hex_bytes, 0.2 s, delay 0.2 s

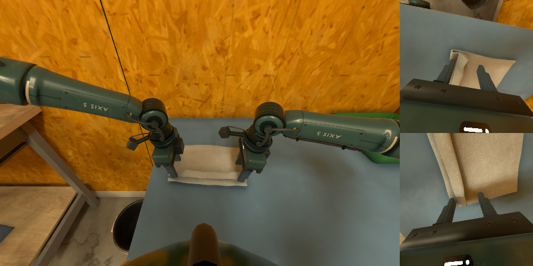R 128 409 299, -12 99 7, 7 -6 100, 52. L -79 409 314, 14 99 5, 7 -6 100, 52. Base. Camera 1246, 0 65 76, 100 0 0

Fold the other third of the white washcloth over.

80080080080080080085E800800800800800800860800800800
